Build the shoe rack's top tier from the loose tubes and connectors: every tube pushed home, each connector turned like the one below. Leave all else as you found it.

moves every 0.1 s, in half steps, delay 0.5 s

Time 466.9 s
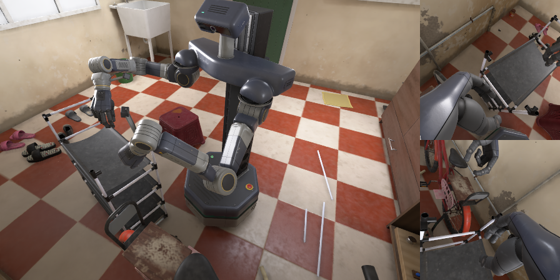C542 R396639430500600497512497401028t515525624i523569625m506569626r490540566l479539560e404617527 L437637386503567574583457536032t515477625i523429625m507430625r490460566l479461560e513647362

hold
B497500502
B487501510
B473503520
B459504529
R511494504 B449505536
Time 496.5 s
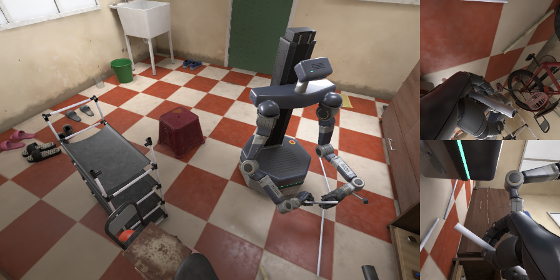C542 R665792431586549488531467589007t515536624i524558625m506558625r490542556l478542551e566747463 L671766417409468472527406520054t515487625i524419626m506418625r490459566l479461560e704756513

R498470510525510507500e484498509
R498470510525510507500e485496504
R499470509527508508500
R501470506527508508500
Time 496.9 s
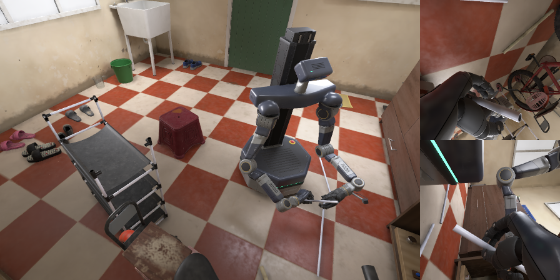C542 R662787432584554491536458583007t515536624i524557625m506558625r490542556l478542551e563747465 L671766417409468472527406520054t515487625i524419626m506418625r490459566l479461560e704756513

R501468506527508506500
R500468504527510506500
R502468504527510508500
R503470503527510508500e488494498
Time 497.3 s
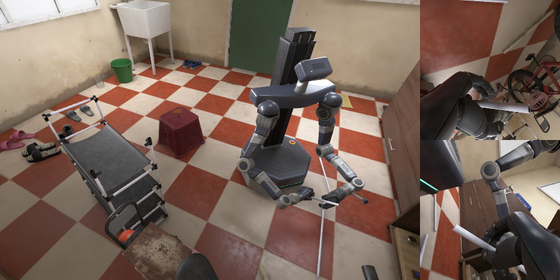C542 R661781434580560497544445571007t515536624i524557625m506558625r490542556l478542551e560746467 L671766417409468472527406520054t515487625i524419626m506418625r490459566l479461560e704756513

R504470505527510508500e488492497
R502468506527510508500
R502470504525508507500
R501482502515506504500
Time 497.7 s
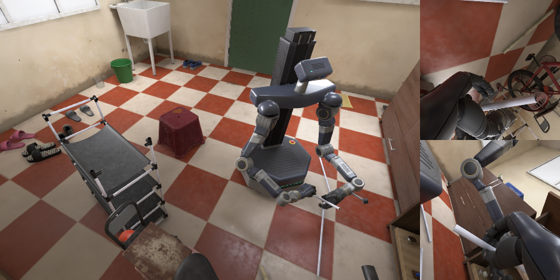C542 R661775436576565505552435555007t515536624i524557625m506558625r490542556l478542551e557746468 L671766417409468472527406520054t515487625i524419626m506418625r490459566l479461560e704756513

R501494502504502500500
hold
hold
R500498500500500500500 L503494503496496500500
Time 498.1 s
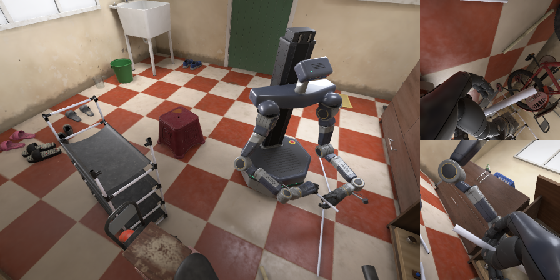C542 R662768437572568513560429537007t515536624i524557625m506558625r490542556l478542551e555745468 L671766417409468472527406520054t515487625i524419626m506418625r490459566l479461560e704756513

L505490507490492498500
L505492507493492499500
R498500501
hold
